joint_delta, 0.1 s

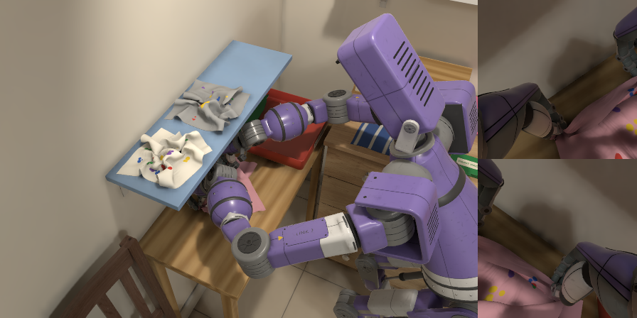R joints 99 14 -78 71 35 -66 58, 659 6 14, 1 0 -100, 100 8 1, 0, tips 16 44 120, 21 57 123, 4 59 123, -12 60 122. L joints 101 41 -82 87 43 -62 60, 645 181 23, 0 0 -100, -100 -8 0, 0, tips 12 -45 124, 23 -46 124, 4 -55 127, -13 -47 121. Torso joints 343. Base. Camera 37 833 1168, 38 -56 -73, -85 -53 -4

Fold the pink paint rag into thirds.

R498504500508498497503500t501509496i500494498m500497499r500498500 Lt506477490i496511495m501511495r500500500 B500500500
